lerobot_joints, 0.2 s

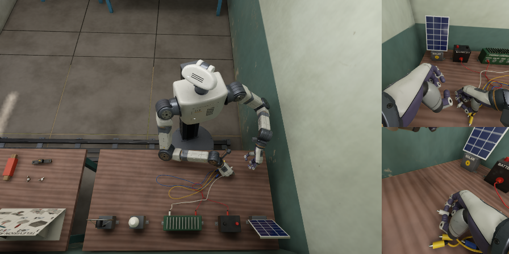R joints 25 11 -60 103 14 -63 61, 442 127 18, -13 43 -89, 97 25 -2, 0, tips 18 35 106, 20 56 108, 6 45 63, -10 42 56, -22 41 51. L joints 3 45 -2 130 57 -67 49, 463 195 179, 2 -62 -78, -100 -4 0, 11, tips 17 -29 106, 18 -65 108, 6 -43 74, -10 -40 66, -22 -39 60. Torso joints 722. Base. Camera 679 -295 1518, -38 15 -91, 30 95 4
{"right_j1.pos": 25.4, "right_j2.pos": 11.4, "right_j3.pos": -59.8, "right_j4.pos": 102.7, "right_j5.pos": 14.3, "right_j6.pos": -63.3, "right_j7.pos": 60.8, "right_grip.pos": 0, "right_thumb_x.pos": 17.6, "right_thumb_y.pos": 35.1, "right_thumb_z.pos": 105.8, "right_index_x.pos": 20.5, "right_index_y.pos": 55.8, "right_index_z.pos": 107.6, "right_middle_x.pos": 6.4, "right_middle_y.pos": 44.5, "right_middle_z.pos": 62.8, "right_ring_x.pos": -9.7, "right_ring_y.pos": 42.2, "right_ring_z.pos": 56.5, "right_little_x.pos": -21.6, "right_little_y.pos": 40.9, "right_little_z.pos": 51.0, "left_j1.pos": 2.7, "left_j2.pos": 45.4, "left_j3.pos": -2.4, "left_j4.pos": 129.9, "left_j5.pos": 57.3, "left_j6.pos": -66.5, "left_j7.pos": 48.5, "left_grip.pos": 11, "left_thumb_x.pos": 17.1, "left_thumb_y.pos": -28.6, "left_thumb_z.pos": 106.3, "left_index_x.pos": 17.7, "left_index_y.pos": -65.4, "left_index_z.pos": 108.0, "left_middle_x.pos": 6.3, "left_middle_y.pos": -43.5, "left_middle_z.pos": 74.5, "left_ring_x.pos": -9.9, "left_ring_y.pos": -40.2, "left_ring_z.pos": 66.0, "left_little_x.pos": -21.6, "left_little_y.pos": -39.2, "left_little_z.pos": 59.7, "t1.pos": 722.2, "forward.pos": 0.0, "left.pos": 0.0, "turn_left.pos": 0.0}

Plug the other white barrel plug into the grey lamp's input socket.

{"right_j1.pos": 22.4, "right_j2.pos": 14.5, "right_j3.pos": -56.6, "right_j4.pos": 110.7, "right_j5.pos": 8.9, "right_j6.pos": -71.2, "right_j7.pos": 68.5, "right_grip.pos": 0, "right_thumb_x.pos": 19.6, "right_thumb_y.pos": 48.1, "right_thumb_z.pos": 98.8, "right_index_x.pos": 21.5, "right_index_y.pos": 43.8, "right_index_z.pos": 100.6, "right_middle_x.pos": 6.4, "right_middle_y.pos": 44.4, "right_middle_z.pos": 63.2, "right_ring_x.pos": -10.7, "right_ring_y.pos": 43.1, "right_ring_z.pos": 55.5, "right_little_x.pos": -21.6, "right_little_y.pos": 41.9, "right_little_z.pos": 51.1, "left_j1.pos": 2.9, "left_j2.pos": 45.4, "left_j3.pos": -2.5, "left_j4.pos": 129.9, "left_j5.pos": 57.2, "left_j6.pos": -66.6, "left_j7.pos": 48.6, "left_grip.pos": 11, "left_thumb_x.pos": 17.0, "left_thumb_y.pos": -27.9, "left_thumb_z.pos": 106.3, "left_index_x.pos": 17.4, "left_index_y.pos": -65.5, "left_index_z.pos": 107.6, "left_middle_x.pos": 6.3, "left_middle_y.pos": -43.5, "left_middle_z.pos": 74.1, "left_ring_x.pos": -10.2, "left_ring_y.pos": -40.3, "left_ring_z.pos": 66.2, "left_little_x.pos": -20.9, "left_little_y.pos": -39.2, "left_little_z.pos": 59.5, "t1.pos": 722.2, "forward.pos": 0.0, "left.pos": 0.0, "turn_left.pos": 0.0}
